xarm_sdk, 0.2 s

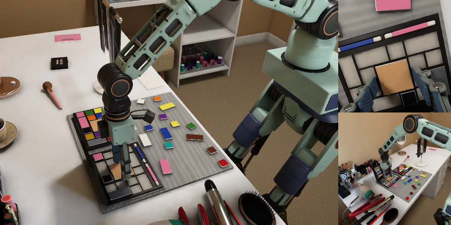R 647 7 44, -2 0 -100, 0 100 0, 65. Base. Camera 832 635 732, -37 -70 -61, -90 43 5
arm.set_servo_cartesian([646.6, 7.4, 43.6, -180.0, -1.0, 179.9])
arm.set_gripper_position(398)
base.move(0.0, 0.0, 0.0)

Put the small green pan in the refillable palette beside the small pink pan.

arm.set_servo_cartesian([633.9, 2.4, 57.8, -180.0, -1.0, 180.7])
base.move(-0.2, 0.0, 0.0)
